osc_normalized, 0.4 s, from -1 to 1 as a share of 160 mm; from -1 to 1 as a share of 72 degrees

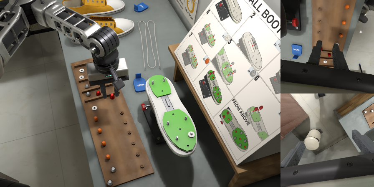R 321 -98 355, 0 0 -100, 0 100 0, 110. L 337 371 158, 0 0 -100, -96 -30 0, 26. Base. Camera 474 -176 873, -5 61 -79, 100 9 0

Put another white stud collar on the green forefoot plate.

[0.000, 0.000, 0.000, 0.000, 0.000, 0.000, -1.00, -0.359, 0.189, -0.374, 0.001, 0.000, 0.017, 0.53, 0.000, 0.000, 0.000]
